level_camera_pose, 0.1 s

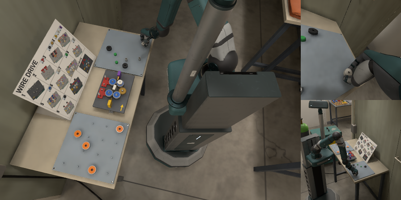R 5 946 796, -13 99 -7, -46 0 89, 11, tips 16 29 124, 16 65 125, 6 44 67. Base. Camera 1827, 4 92 39, 100 -5 0
R501736449487599493454500589011t500500500i500500500m500500500 B500500500

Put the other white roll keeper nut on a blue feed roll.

R499731444487599492450500587000t500504499i500496500m500500499
